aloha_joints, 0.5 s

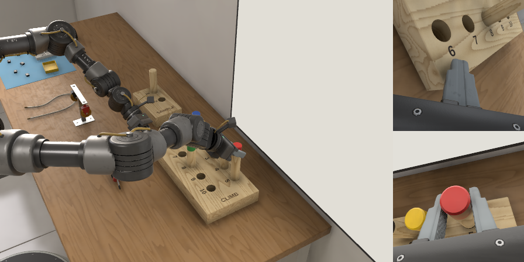R joints 100 45 -117 81 -32 -19 -57, 760 -402 168, 75 -2 -66, -3 -100 0, 29. L joints 86 7 -123 79 2 -2 -46, 613 -123 67, 29 -80 -53, -61 -58 54, 0. Torso joints 758. Base. Camera 42 -1280 1182, 41 65 -64, 84 -54 0
[1.494, 0.119, -2.154, 1.371, 0.034, -0.032, -0.810, 0.00, 1.748, 0.793, -2.042, 1.409, -0.559, -0.334, -0.988, 0.27, 0.758, 0.000, 0.000, 0.000]

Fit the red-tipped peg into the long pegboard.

[1.486, 0.108, -2.159, 1.350, 0.022, -0.022, -0.806, 0.00, 1.683, 0.783, -2.047, 1.378, -0.494, -0.346, -1.013, 0.00, 0.757, 0.000, 0.000, 0.000]
